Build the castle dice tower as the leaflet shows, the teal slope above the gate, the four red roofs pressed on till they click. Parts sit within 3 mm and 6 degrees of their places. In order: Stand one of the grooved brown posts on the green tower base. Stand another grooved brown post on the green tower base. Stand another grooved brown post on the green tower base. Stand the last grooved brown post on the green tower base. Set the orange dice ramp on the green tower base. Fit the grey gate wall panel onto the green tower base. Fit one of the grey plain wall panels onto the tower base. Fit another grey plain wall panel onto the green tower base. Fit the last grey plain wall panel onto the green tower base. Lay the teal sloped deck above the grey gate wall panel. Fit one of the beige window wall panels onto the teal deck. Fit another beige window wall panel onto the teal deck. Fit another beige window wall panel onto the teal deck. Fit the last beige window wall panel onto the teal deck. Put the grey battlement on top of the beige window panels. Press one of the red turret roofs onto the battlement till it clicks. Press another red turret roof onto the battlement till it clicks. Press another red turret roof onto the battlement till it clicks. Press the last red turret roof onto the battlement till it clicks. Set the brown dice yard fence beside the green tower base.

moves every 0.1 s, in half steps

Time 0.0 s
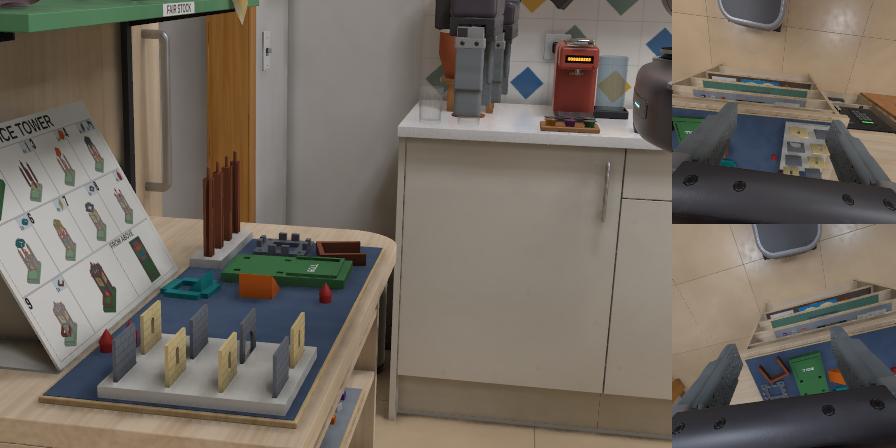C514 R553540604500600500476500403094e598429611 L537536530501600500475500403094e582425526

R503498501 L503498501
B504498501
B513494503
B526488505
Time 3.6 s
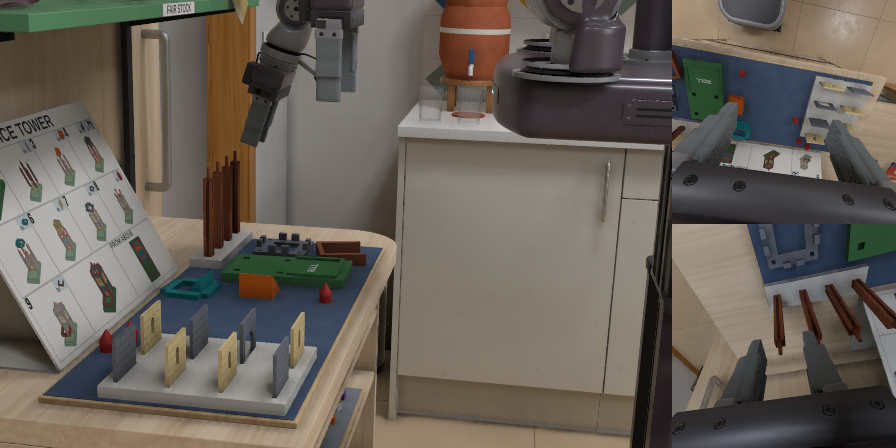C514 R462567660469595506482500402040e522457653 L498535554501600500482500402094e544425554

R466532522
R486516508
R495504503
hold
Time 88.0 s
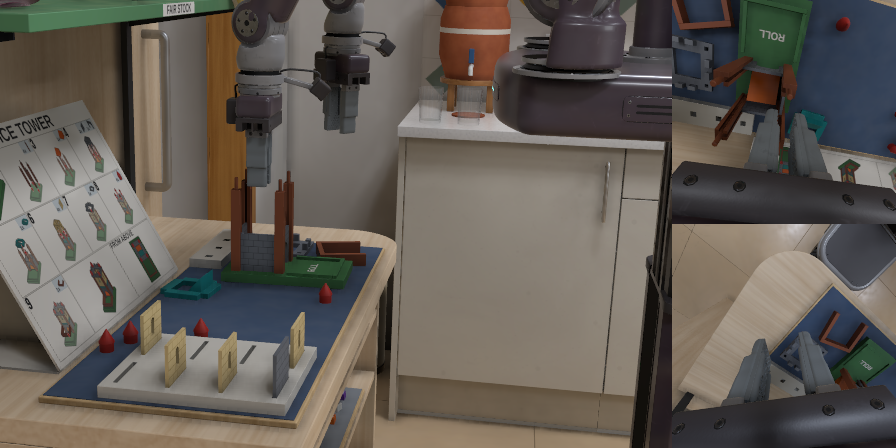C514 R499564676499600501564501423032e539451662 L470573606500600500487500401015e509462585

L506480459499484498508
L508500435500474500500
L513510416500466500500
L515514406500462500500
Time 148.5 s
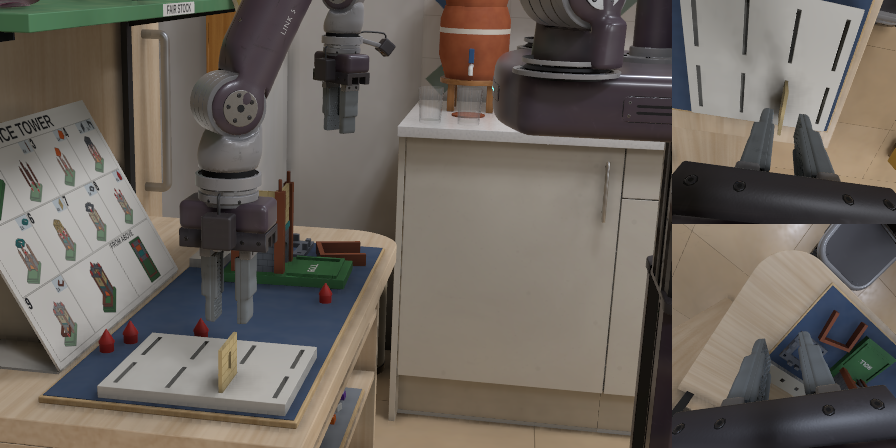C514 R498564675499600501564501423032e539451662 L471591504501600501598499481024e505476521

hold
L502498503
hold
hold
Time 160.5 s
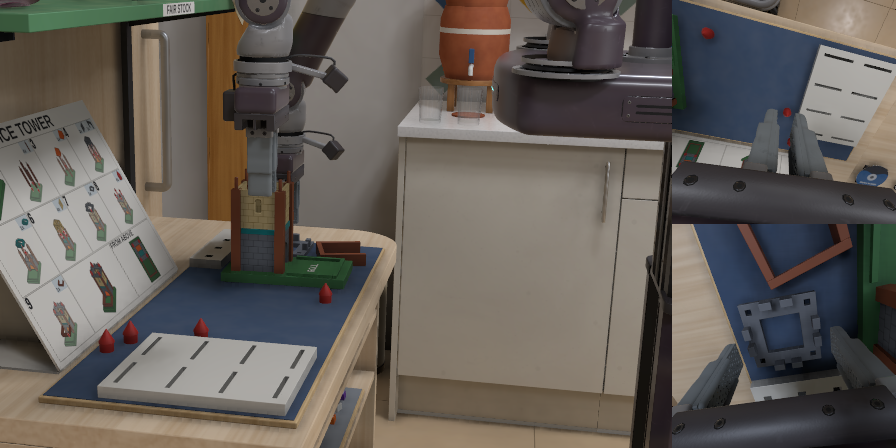C514 R476602649499600501483500401094e516488648 L476565548501600500487500401016e514449550

hold
R502498503 L504498502
hold
hold
hold
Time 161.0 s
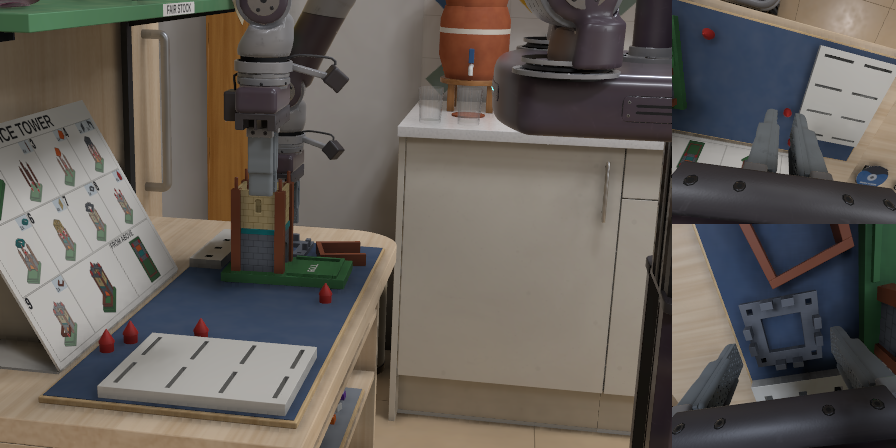C514 R476602650499600501483500401094e516488649 L476565548501600500487500401016e514449550

R504516500
R504534500500502500500
R504540500
R503534501
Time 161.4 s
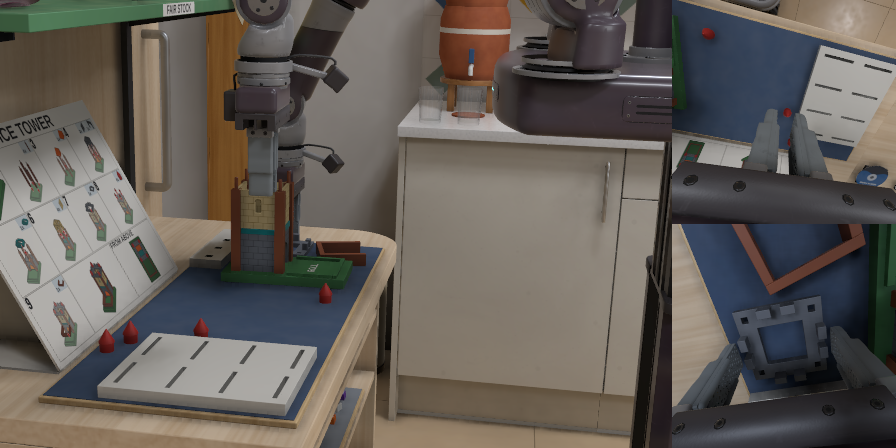C514 R476608650500600501482501402094e515492648 L476565548501600500487500401016e514449550

R503522501
hold
L503498501
R503498501500500500473
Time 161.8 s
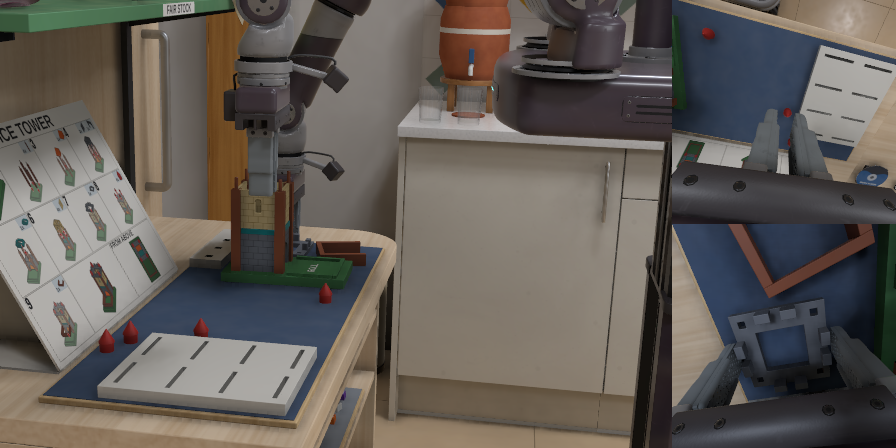C514 R476611650500600501482501402094e515495648 L476565548501600500487500401016e514449550

R503498501
hold
hold
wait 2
R502480499
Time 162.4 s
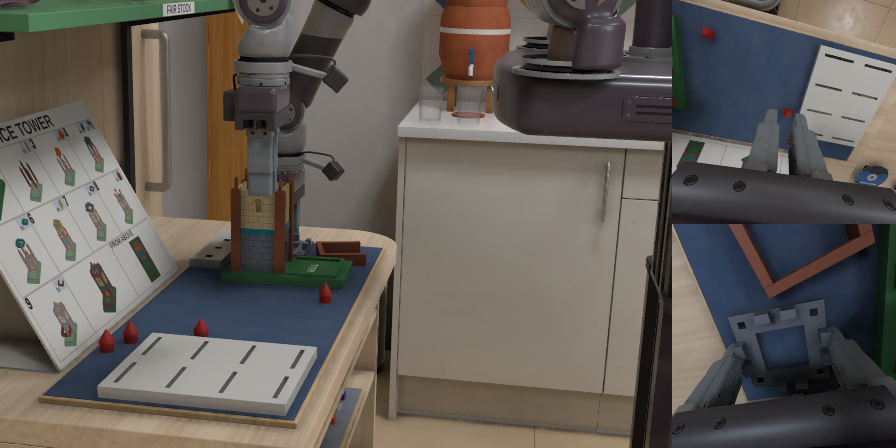C514 R476611650500600501482501402085e515495648 L476565548501600500487500401016e514449550

R501458497
R498432489
R497414479499498498500
R495400471
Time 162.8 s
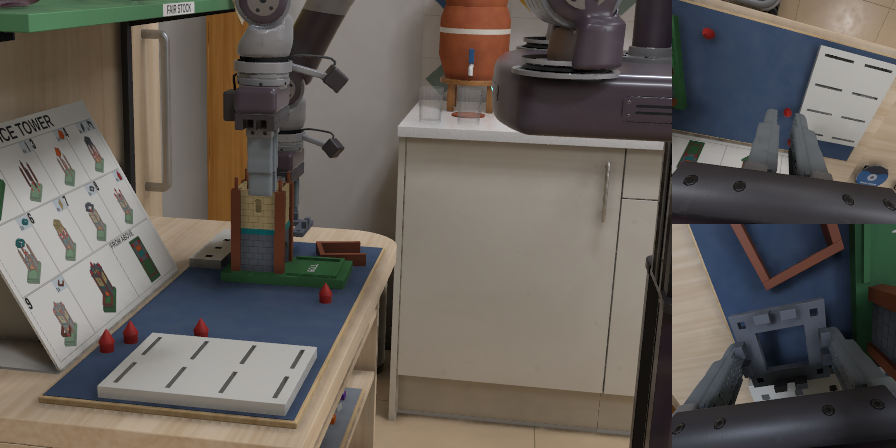C514 R476601648499600501482500402085e517484647 L476565548501600500487500401016e514449550

R493394467
R492394466500498500500
R491394461
R493406456499498498500
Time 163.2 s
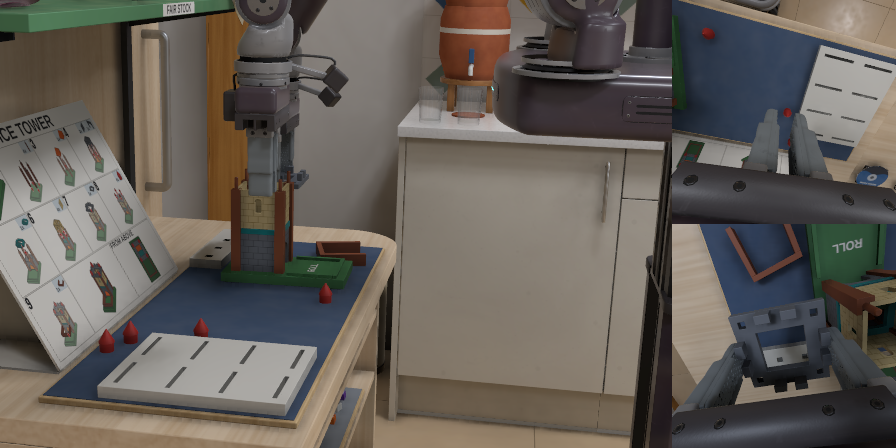C514 R474577640499600501484500401085e522468643 L476565548501600500487500401016e514449550

R492422451
R494454441499498498500
R493478432
R491496422500498500500
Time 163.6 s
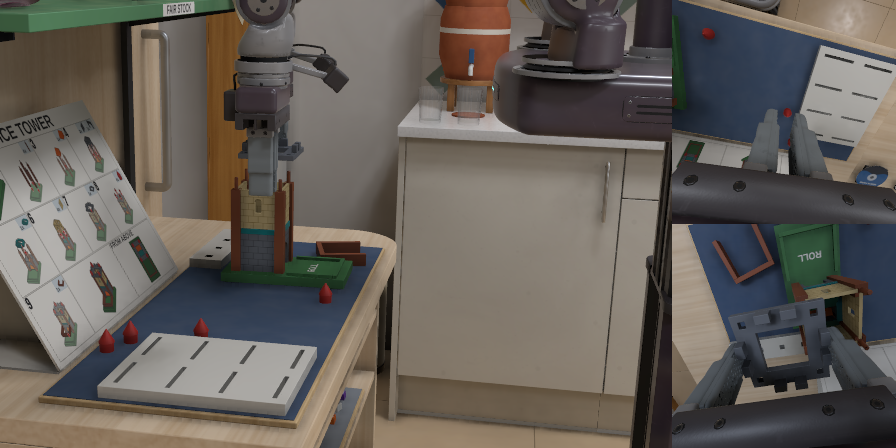C514 R472566628500600501485501401085e524463636 L476565548501600500487500401016e514449550

R490504420500498500500
R494514439
R498516464498498501500
R501512486
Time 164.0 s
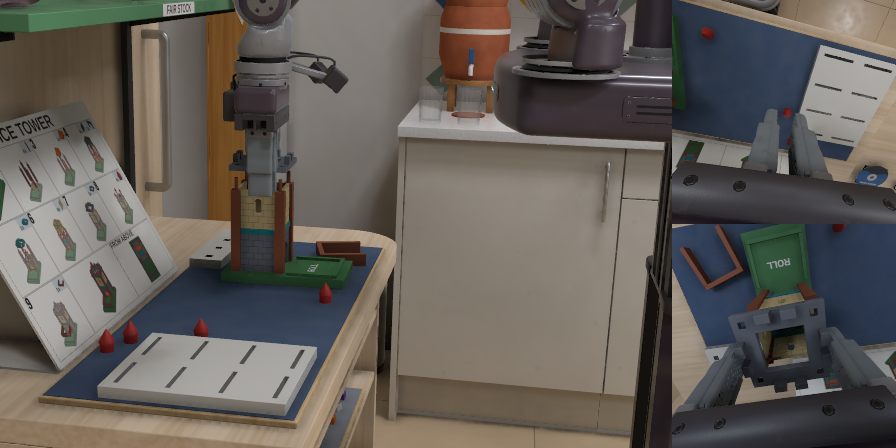C514 R470569615500600501486501401085e522467629 L476565548501600500487500401016e514449550

hold
hold
hold
hold
hold
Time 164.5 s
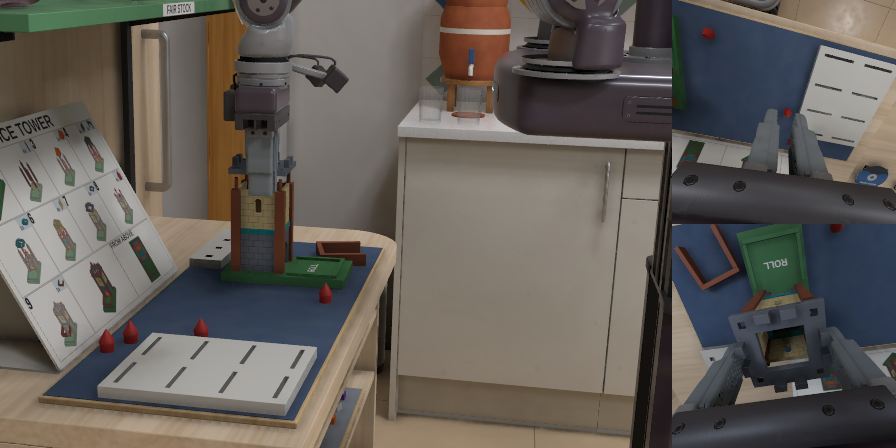C514 R470570615500600501486501401085e522468629 L476565548501600500487500401016e514449550

R503500501
R504504502500502500500
R504508502
R502510503
